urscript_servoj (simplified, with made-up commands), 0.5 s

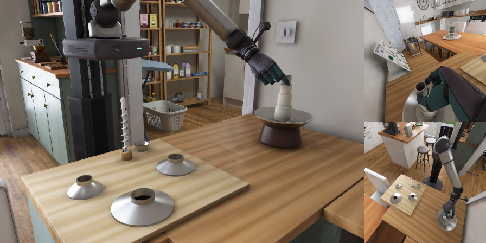R joints 4 69 39 79 53 -51 -3, 753 175 217, 61 38 -69, 54 -84 1, 12, tips 19 28 124, 17 65 125, 7 45 64, -10 43 57, -22 42 52. Torso joints 863. Camera 1086 -808 393, -59 75 -31, 79 62 0
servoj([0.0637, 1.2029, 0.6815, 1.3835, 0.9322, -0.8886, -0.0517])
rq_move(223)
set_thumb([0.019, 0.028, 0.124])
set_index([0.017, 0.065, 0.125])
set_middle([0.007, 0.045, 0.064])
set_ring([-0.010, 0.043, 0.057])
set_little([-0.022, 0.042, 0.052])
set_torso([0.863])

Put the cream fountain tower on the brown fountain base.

servoj([0.0557, 1.2332, 0.6720, 1.3676, 0.9334, -0.8808, -0.0512])
rq_move(255)
set_thumb([0.019, 0.055, 0.113])
set_index([0.020, 0.039, 0.113])
set_middle([0.007, 0.045, 0.063])
set_ring([-0.010, 0.044, 0.056])
set_little([-0.022, 0.042, 0.051])
set_torso([0.862])
